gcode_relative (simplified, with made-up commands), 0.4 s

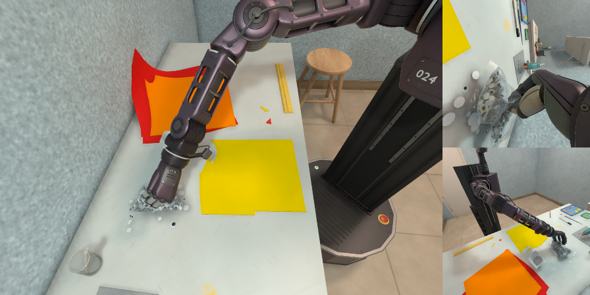R 692 -272 62, 52 -33 -79, 59 80 6, 0, tips 12 26 104, 18 38 104, 3 37 105, -10 39 102, -23 40 92. Camera 677 17 564, -33 -50 -80, -78 62 -6

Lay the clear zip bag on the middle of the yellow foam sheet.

G91 G1 X-6.4 Y3.3 Z30.0 A0.0 B0.0 C0.0 S0.1
